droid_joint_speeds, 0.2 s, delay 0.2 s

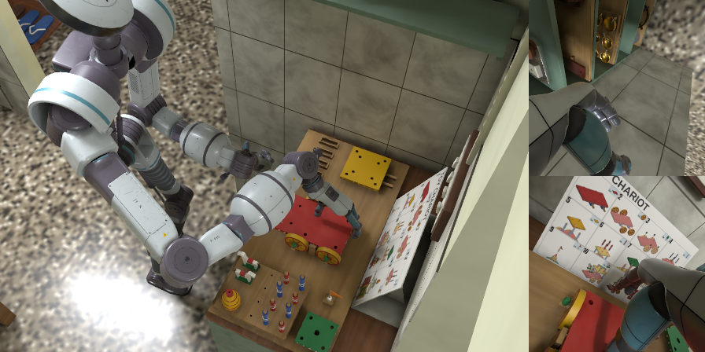R joints 75 32 -82 101 26 -88 83, 733 -73 964, 7 -11 -99, 96 -26 10, 116, tips 22 -9 153, 34 126 155, 9 128 154. L joints -4 2 -17 106 132 99 156, 332 276 711, -44 83 -34, -71 -9 70, 56, tips 22 -19 153, 30 -96 155, 6 -96 154. Torso joints 557. Base. Camera 834 -949 2585, -19 50 -84, 95 31 -3

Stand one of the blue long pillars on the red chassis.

[0.02, 0.60, 0.11, 0.30, 0.32, 0.39, -0.32, 0.30, 0.003, 0.032, 0.000, 0.000, -0.036, 0.001, 0.000, -0.036, 0.000, 0.01, 0.00, 0.01, 0.01, 0.01, 0.00, -0.01, 0.53, 0.000, 0.000, 0.000, 0.000, 0.000, 0.000, 0.000, 0.000, 0.000, -0.003, 0.000, 0.000, 0.00]
